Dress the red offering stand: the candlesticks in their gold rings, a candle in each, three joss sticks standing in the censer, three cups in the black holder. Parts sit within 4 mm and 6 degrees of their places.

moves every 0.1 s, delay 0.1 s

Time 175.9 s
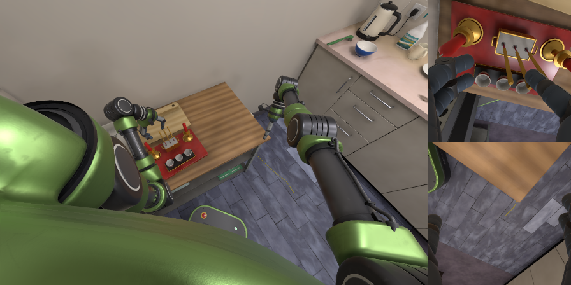C563 R577687372500600500535500594126t500425646i512574647m488574647e572601308 L430673354500600500575500566055t500537645i512465646m488464646e450656273

L501499498
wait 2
L500499500
L499498501
L498494502
L498491502
L499486501
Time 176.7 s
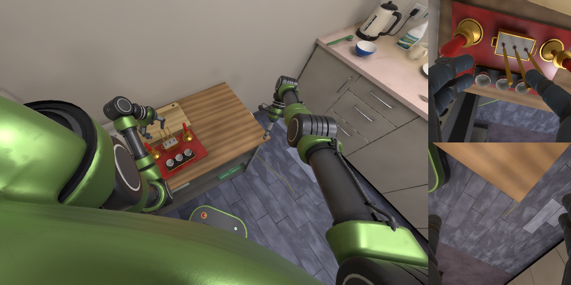C563 R577687372500600500535500594126t500425646i512574647m488574647e572601308 L430672355500600500575500566055t500537645i512465646m488464646e450656274

L501483500
L507480500501500501500
L516479502503500502500
L530474504506500504500
L543469506508500506500
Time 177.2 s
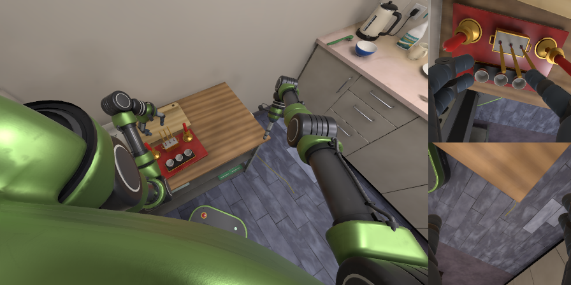C563 R577687372500600500535500594126t500425646i512574647m488574647e572601308 L433665356499600502575500566055t500537645i512465646m488464646e449656277

L553464508510499508500
L556460508511499509500
L554462508510500509500
L548466507509500507500
L536475505506500505500
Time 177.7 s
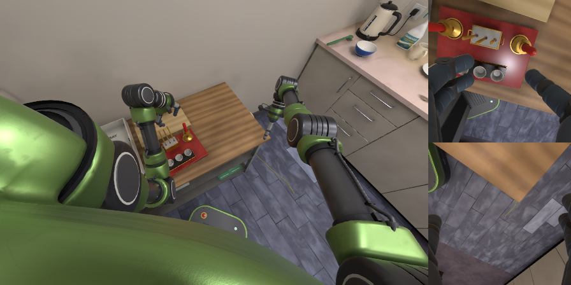C563 R577687372500600500535500594126t500425646i512574647m488574647e571601309 L452651360487598515575500566055t500537645i512465646m488464646e453656278

L525482503504500503500
L514489502
hold
L502498499
hold
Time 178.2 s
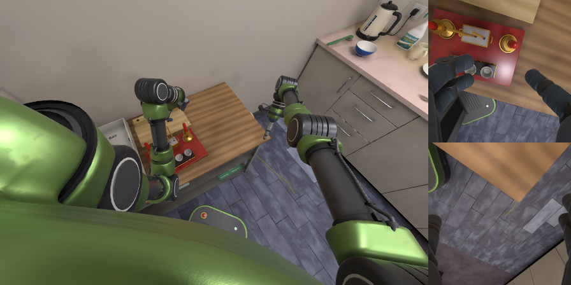C563 R577687372500600500535500594126t500425646i512574647m488574647e571601308 L460645362483597519575500566055t500537645i512465646m488464646e456655281

hold
hold
hold
hold
hold
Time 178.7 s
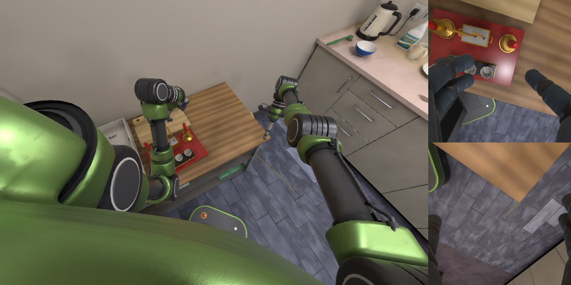C563 R577687372500600500535500594126t500425646i512574647m488574647e571601308 L460645362483597519575500566055t500537645i512465646m488464646e456655281

hold
hold
hold
hold
hold
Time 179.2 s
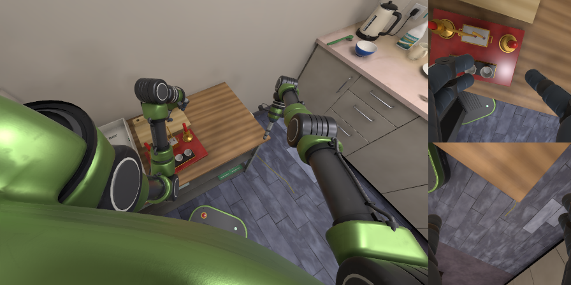C563 R577687372500600500535500594126t500425646i512574647m488574647e571601308 L460645362483597519575500566055t500537645i512465646m488464646e456655281

done
